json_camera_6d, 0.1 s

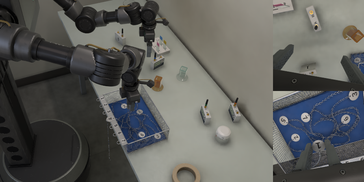R -27 63 1390, -3 67 74, 33 70 -63, 29. L 55 -222 1579, -3 68 74, 9 74 -67, 110. Base. Camera 1956, 3 -68 -74
{"right": {"position": [-0.027, 0.063, 1.390], "rotation": [0.944, -0.224, 0.241, 0.327, 0.704, -0.631], "gripper": 0.029}, "left": {"position": [0.055, -0.222, 1.579], "rotation": [0.996, -0.041, 0.083, 0.086, 0.736, -0.672], "gripper": 0.110}, "base": [0.000, 0.000, 0.000]}

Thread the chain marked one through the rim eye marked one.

{"right": {"position": [-0.044, 0.025, 1.364], "rotation": [0.934, -0.237, 0.266, 0.355, 0.693, -0.627], "gripper": 0.024}, "left": {"position": [0.055, -0.222, 1.579], "rotation": [0.996, -0.041, 0.083, 0.086, 0.736, -0.672], "gripper": 0.110}, "base": [0.000, 0.000, 0.000]}
